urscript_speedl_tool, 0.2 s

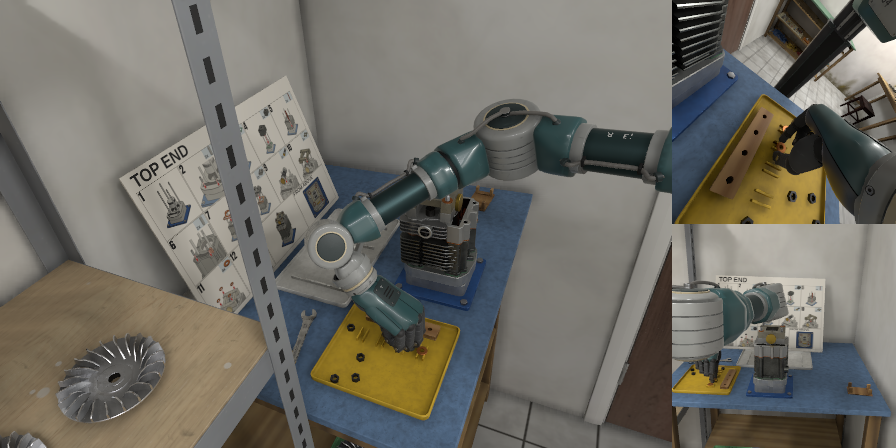R 47 624 543, 2 100 0, 89 -2 -46, 6, tips 15 31 125, 15 62 126, 7 44 73, -10 40 65, -21 39 58. Base. Camera 1443, -6 57 82, 99 10 0

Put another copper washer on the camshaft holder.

speedl(in_tool([0.001, 0.000, -0.025, 0.00, 0.00, 0.00]), a=5)
rq_move(246)
set_thumb([0.000, 0.000, 0.000])
set_index([0.000, 0.000, 0.000])
set_middle([0.001, 0.000, -0.006])
set_ring([0.000, 0.000, 0.000])
set_little([0.000, 0.000, 0.000])
set_base([0.000, 0.000, 0.00])
